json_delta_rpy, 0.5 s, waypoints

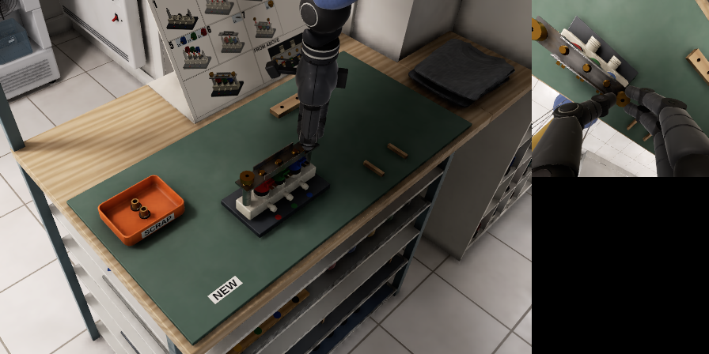R 714 -92 127, 2 -3 -100, 53 -85 4, 12, tips 0 -17 176, 15 17 178, -15 17 178. Base. Camera 298 534 785, 44 -54 -72, -75 -66 4

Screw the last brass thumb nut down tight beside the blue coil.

{"arm": {"position": {"x": 2.2, "y": -0.3, "z": -0.8}, "rotation": {"roll": -0.4, "pitch": 0.0, "yaw": -59.1}, "grip": 0.00, "thumb": {"thumb_x": 0.0, "thumb_y": 18.9, "thumb_z": -8.0}, "index": {"index_x": 0.0, "index_y": -12.9, "index_z": -5.0}, "middle": {"middle_x": 0.0, "middle_y": -13.8, "middle_z": -5.0}}, "base": {"forward": 0.0, "left": -0.1, "turn_left": 0.0}}
